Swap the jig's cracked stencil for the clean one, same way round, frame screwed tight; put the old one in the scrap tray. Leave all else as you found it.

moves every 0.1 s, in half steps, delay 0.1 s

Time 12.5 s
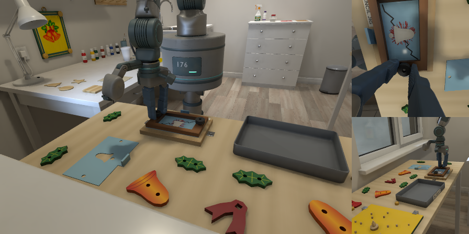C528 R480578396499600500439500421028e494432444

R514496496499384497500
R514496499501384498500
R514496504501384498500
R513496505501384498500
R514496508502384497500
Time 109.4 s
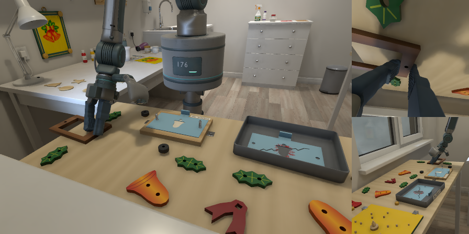C528 R436584381481584448588491454025e470444449

R502486501
R502468501
R506436501
R517418503501500503500
R551428500
R589454499502498501500
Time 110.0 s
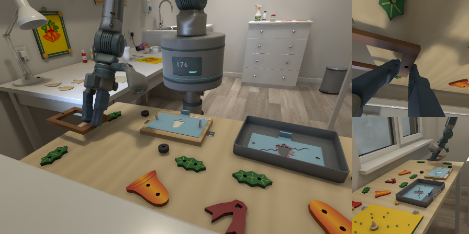C528 R436576381481583448588491454025e473435452

R612480499500496500500
R618492500500496500500
R617498502
R618496500500496500500
R618498500
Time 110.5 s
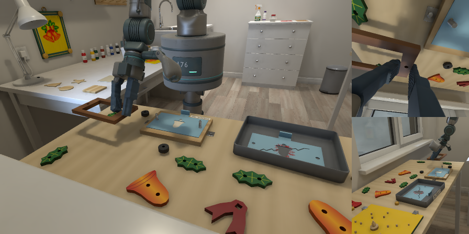C528 R463568381481584449589493455025e489426450

R618498500500496500500
R618498500
R618496500500496500500
R616498501
R613498501500496500500
